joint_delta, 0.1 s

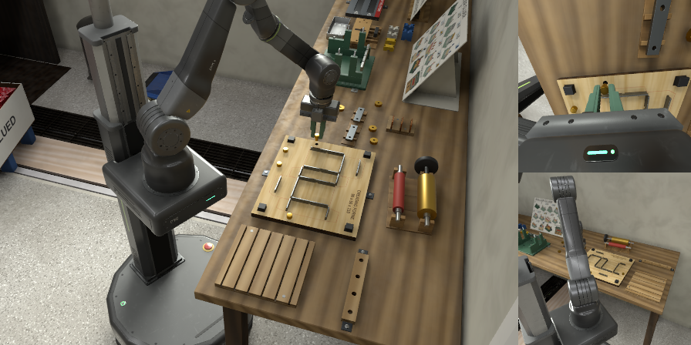R joints -76 40 94 0 46 -45, 236 435 44, 0 0 -100, 86 51 0, 14. Torso joints 474. Base. Camera 1048 -541 1039, -55 49 -68, 67 74 0

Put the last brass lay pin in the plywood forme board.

R501503500500498499486 B500500500
